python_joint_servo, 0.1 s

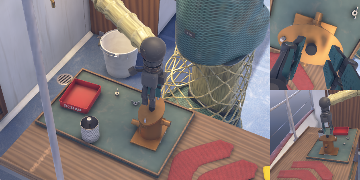R joints 114 8 83 82 114 90 -35, 717 195 1053, -1 1 -100, -95 -32 1, 45. Torso joints 517. Camera 1634 905 2259, -53 -46 -71, -66 75 1
arm.servo_j([1.985, 0.139, 1.454, 1.439, 1.995, 1.567, -0.619])
arm.gripper.move(0.045)
torso.move(0.517)

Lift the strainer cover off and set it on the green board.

arm.servo_j([1.979, 0.127, 1.449, 1.431, 1.986, 1.553, -0.607])
